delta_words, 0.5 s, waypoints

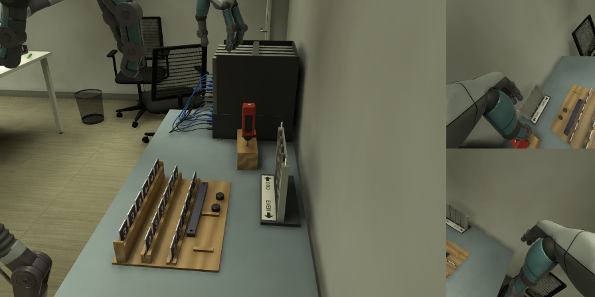R -171 93 397, 0 100 0, 100 0 -8, 119, tips 21 -14 152, 30 130 154, 6 130 155. L -15 197 984, 0 100 1, -82 -1 57, 64, tips 22 -15 153, 30 -100 155, 6 -99 155. Base. Camera 1433, 0 47 88, 100 0 0

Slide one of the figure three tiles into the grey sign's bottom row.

R right 0t500500500 L right 7 down 88 near 50 cw 22 close 36t500482500i500521500m500521500 B500500500
